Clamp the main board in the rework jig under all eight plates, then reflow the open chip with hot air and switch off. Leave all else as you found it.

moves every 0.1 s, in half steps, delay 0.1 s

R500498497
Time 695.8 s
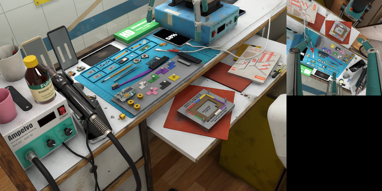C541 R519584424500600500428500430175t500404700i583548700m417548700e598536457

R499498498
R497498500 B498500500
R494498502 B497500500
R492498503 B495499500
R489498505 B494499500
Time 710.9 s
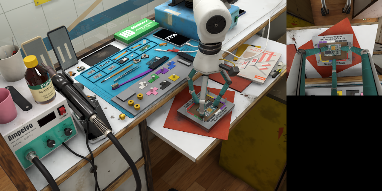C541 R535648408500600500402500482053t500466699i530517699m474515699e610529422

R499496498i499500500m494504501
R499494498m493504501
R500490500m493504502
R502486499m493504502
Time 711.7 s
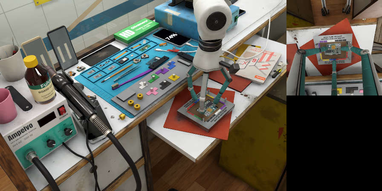C541 R535646408500600500402500482057t500466699i529517699m468518700e611528421

Rm502499500
hold
R499494498t500503500i498499500m502499500
R496472501t500508500i493496500m506496500e508508511
R491444504t500512500i490494500m510494500e518508514
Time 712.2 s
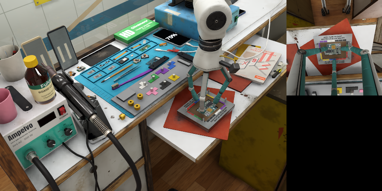C541 R535646408500600500402500482053t500468699i528516699m471516699e611528421

R482414513501498502500t500512500i490494500m510494500e526516526
R470400526501496502500t500501500i499499500m501500500e519532538
R448410547500494500500t500505498i494496498m506497498e492556547
R428434568502494499500t500503500i498499500m502499500e460574548
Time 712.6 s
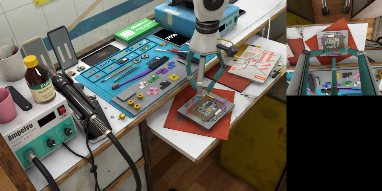C541 R531632411499600500402499480032t500478699i519511699m480511699e615529424

R416464579502494499500i497498501m503498501e442572536
R417484576502494499500t500502501i498499501m502499501
R431502561t500503499i496498499m504497499
R448514547501496502500t500508497i490494496m511494496
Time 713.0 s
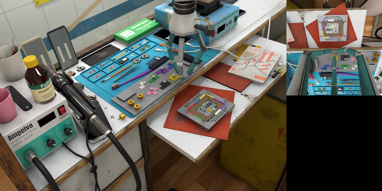C541 R518626424500600500403500477022t500483699i515508699m485509700e608540430

R468516528t500500501i500500501m501500500
R486508512501498502500t500497502i503502502
Rm495503502
Rt500499500
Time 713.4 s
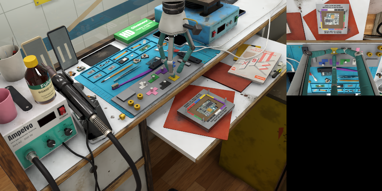C541 R513629429500600500403500476018t500484700i513508700m487508699e602544431

hold
hold
R499510498t500505500i495497500m504498500
R499520498
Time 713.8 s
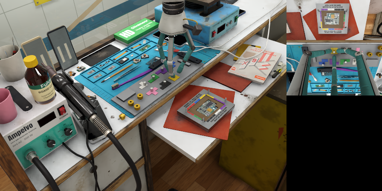C541 R513629429500600500403500475019t500484700i514508700m486508699e602544431

R499524498t500505500i495497500m504497500
R500516497t500505500i495497500m504497500
Rt500505500i495497500m504498500
R503496498t500501500i499499500m501499500
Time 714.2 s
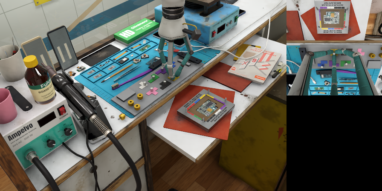C541 R512632429500600500403500476007t500491700i508504700m491505700e602545431

R508478494t500505498i494496497m507496497
R522458489t500509496i489493495m512493495
R552452473t500510496i488493494m513493494
R584466460
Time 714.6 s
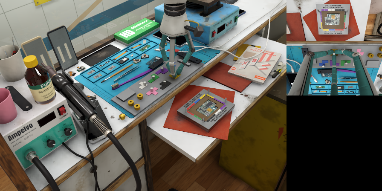C541 R514628428500600500403500476005t500492699i507504700m491505699e603544431

R603496451499500498500t500508497m512492495e587496529
R607524451t500505498i492496497m508495497e583512534
R587556457e563524534
R564576469t500507497i491495496m510494496e537524525
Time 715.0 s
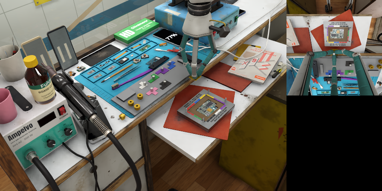C541 R531629421500600500403500475005t500492699i506504699m491505699e617541434

R541580478t500506498i492496497m508495497e514514512
R527572486e498508504
R514546492e497504502
hold
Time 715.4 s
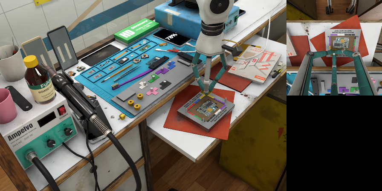C541 R538642418500600500403500476005t500491699i506504699m491505699e621543437

hold
hold
R500498497
hold
R501504494e495496496
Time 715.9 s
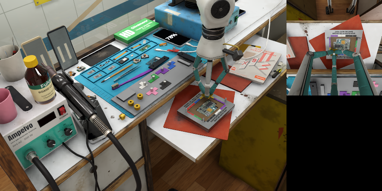C541 R538643418500600500403500476005t500491699i506504699m491505699e621543437

R501514492503500500500e488484486
R501520492504500502500e487478482
R500518493m509494496e491484487
R499514496e494494495
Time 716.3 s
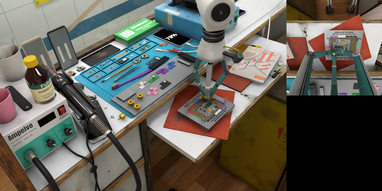C541 R538645417500600501403500475005t500491699i506504699m491505699e620540434

Re497504502
R500504500
R501500502
hold
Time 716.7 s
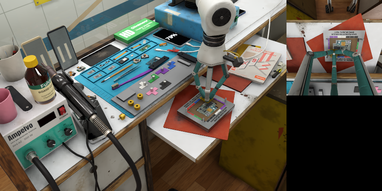C541 R538648417499600501403500475005t500491699i506504699m491505699e619539433

hold
R500498500
hold
hold
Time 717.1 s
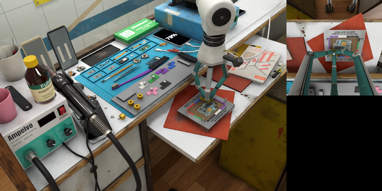C541 R538648417499600501403500475005t500491699i506504699m491505699e619539434

hold
Rt500503499i496498498m504497498
Rt500501500i499500500m500500501
Rt500499500i501500500m499500500
Rt500498500i501501500m499501500
